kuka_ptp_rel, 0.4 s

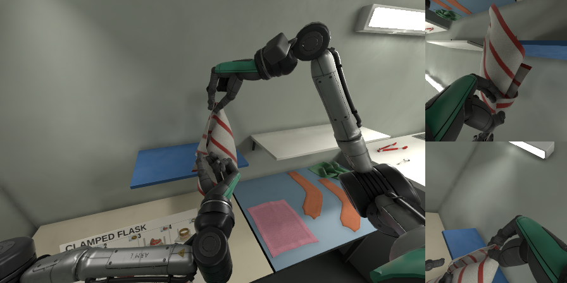R joints 61 44 -16 117 75 -84 12, 456 -143 1432, 32 28 -90, 69 58 43, 0, tips 16 37 125, 23 50 126, 8 49 126, -10 43 56, -22 41 51. L joints 64 13 -89 123 -27 -87 -50, 412 -105 1308, 89 14 43, -37 78 50, 24, tips 15 -30 123, 24 -69 125, 6 -69 125, -10 -40 66, -21 -39 59. Torso joints 450. Base. Head -17 28. Camera 88 -27 1537, 84 -25 -48, -29 -96 0

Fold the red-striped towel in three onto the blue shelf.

R: PTP_REL {A1 -0.12, A2 0.08, A3 0.13, A4 -0.05, A5 0.09, A6 0.04, A7 -0.12}
L: PTP_REL {A1 0.53, A2 0.74, A3 1.09, A4 -0.14, A5 1.16, A6 1.09, A7 -0.31}
L: GRIP(30.6)
